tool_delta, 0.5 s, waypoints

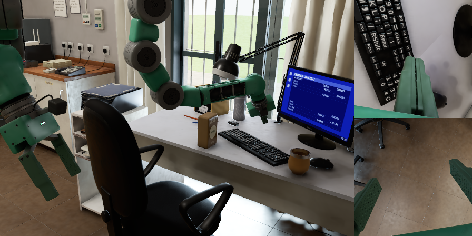R -218 319 556, 46 88 -14, -6 -12 -99, 104. L 404 492 1382, 38 83 42, 92 -40 -3, 0. Camera 1332, 0 32 95, 100 -1 0

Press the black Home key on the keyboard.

R499500501500500500500 L490498520496496509501
